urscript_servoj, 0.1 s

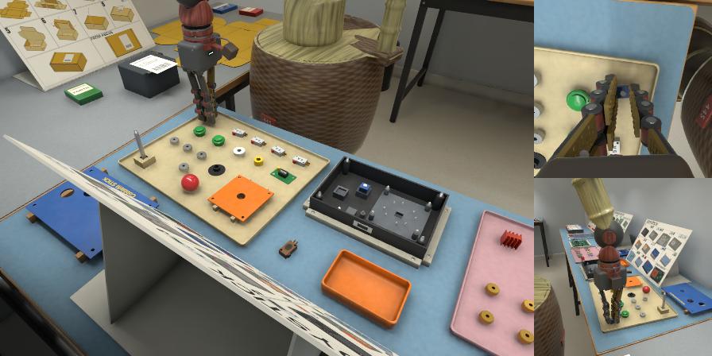R joints 4 -5 45 119 0 20 67, 372 -26 31, 0 0 -100, -95 -31 0, 14. Torso joints 247. Camera 764 599 457, -51 -55 -66, -72 69 -1
servoj([0.0778, -0.0806, 0.7907, 2.0847, -0.0023, 0.3412, 1.1780])
rq_move(228)
set_torso([0.247])

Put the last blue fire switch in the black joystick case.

servoj([0.0729, -0.1026, 0.7745, 2.0983, -0.0026, 0.3652, 1.1833])
rq_move(238)
